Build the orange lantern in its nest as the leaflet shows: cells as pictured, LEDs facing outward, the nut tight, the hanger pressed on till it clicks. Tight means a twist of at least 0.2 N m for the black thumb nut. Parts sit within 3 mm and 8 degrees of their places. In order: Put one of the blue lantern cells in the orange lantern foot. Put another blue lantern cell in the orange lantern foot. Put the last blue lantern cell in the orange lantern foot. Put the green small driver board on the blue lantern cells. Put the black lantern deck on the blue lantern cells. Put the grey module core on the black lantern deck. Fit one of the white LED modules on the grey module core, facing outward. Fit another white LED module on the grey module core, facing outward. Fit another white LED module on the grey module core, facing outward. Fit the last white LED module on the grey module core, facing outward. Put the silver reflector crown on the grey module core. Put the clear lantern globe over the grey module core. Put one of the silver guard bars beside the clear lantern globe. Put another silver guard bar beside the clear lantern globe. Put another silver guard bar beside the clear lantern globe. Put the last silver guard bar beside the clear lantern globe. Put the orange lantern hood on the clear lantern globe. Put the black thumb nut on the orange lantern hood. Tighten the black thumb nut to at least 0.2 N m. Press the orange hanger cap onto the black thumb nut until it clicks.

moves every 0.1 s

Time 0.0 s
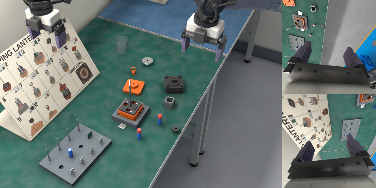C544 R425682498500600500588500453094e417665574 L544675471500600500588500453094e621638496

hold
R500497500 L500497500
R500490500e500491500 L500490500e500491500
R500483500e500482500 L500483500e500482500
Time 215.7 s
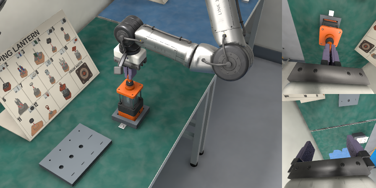C544 R389667432500600500588500453094e381650508 L490713490500600500414500550004e563666452

L500503500
L500506500
L500508500
L500507500
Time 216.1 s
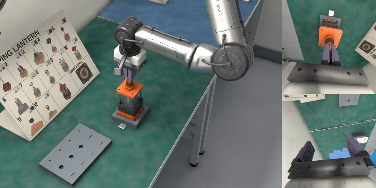C544 R389667432500600500588500453094e381650508 L490715490500600500414500550004e563666453

L500507500
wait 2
L500504500
L500501500
L500499500
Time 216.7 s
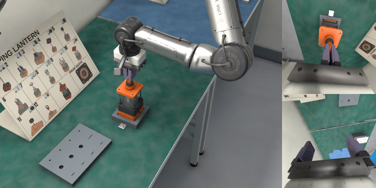C544 R389667432500600500588500453094e381650508 L490715491500600500414500550004e563667453

L500496500
hold
hold
hold
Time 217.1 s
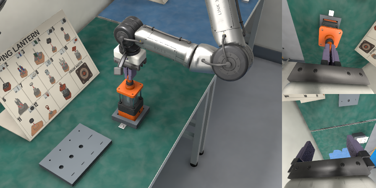C544 R389667432500600500588500453094e381650508 L490714491500600500413500550004e563667452

L500500500
L500502500
hold
hold
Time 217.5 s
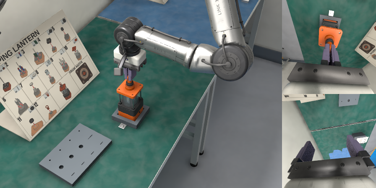C544 R389667432500600500588500453094e381650508 L490715491500600500413500550004e563667453

hold
hold
L500500500500500500513
hold
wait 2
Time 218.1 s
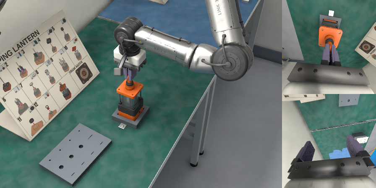C544 R389667432500600500588500453094e381650508 L490715491500600500413500550004e563667453

hold
hold
hold
hold
L500492500500500500540
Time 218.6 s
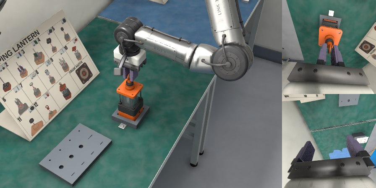C544 R389667432500600500588500453094e381650508 L490715491500600500413500550017e563667453

L500484500500500500540
L500473500500500500540
L502467499500500500536
L511467494
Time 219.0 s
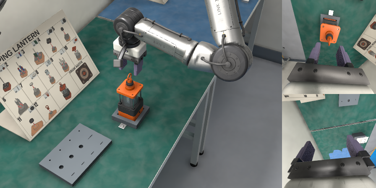C544 R389667432500600500588500453094e381650508 L490707491500600500413499550048e561665450

L521474489
L529484484
L531493483
L525499486
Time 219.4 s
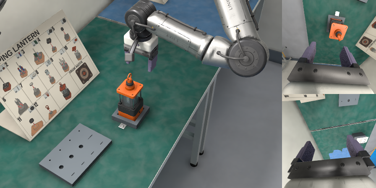C544 R389667432500600500588500453094e381650508 L501697485500600500413499550070e573657446

L518500490
L508501495
hold
hold
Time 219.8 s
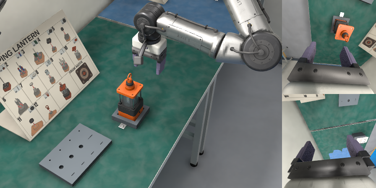C544 R389667432500600500588500453094e381650508 L505697482500600500413499550070e579653446

L500500500
hold
hold
hold
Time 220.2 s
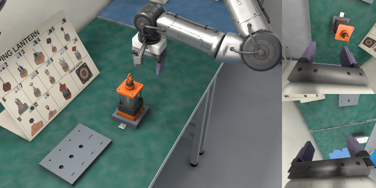C544 R389667432500600500588500453094e381650508 L505697482500600500413500550070e579653446

hold
hold
hold
hold
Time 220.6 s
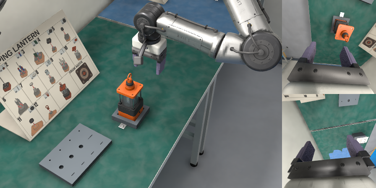C544 R389667432500600500588500453094e381650508 L505697482500600500413500550070e579653446

done
